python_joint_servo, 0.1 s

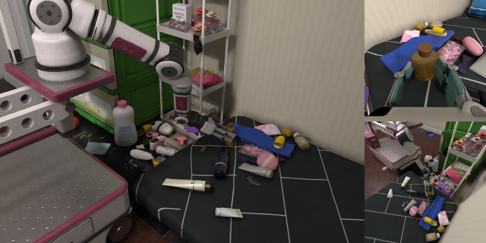R joints 36 114 31 63 4 -59 148, 976 -235 143, 69 -53 -49, -61 -79 -1, 54. Torso joints 68. Camera -72 -938 973, 62 59 -52, 69 -73 0
arm.servo_j([0.628, 1.995, 0.542, 1.102, 0.077, -1.037, 2.586])
arm.gripper.move(0.054)
torso.move(0.068)

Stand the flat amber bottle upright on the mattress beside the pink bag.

arm.servo_j([0.623, 2.002, 0.543, 1.090, 0.077, -1.030, 2.586])
arm.gripper.move(0.082)
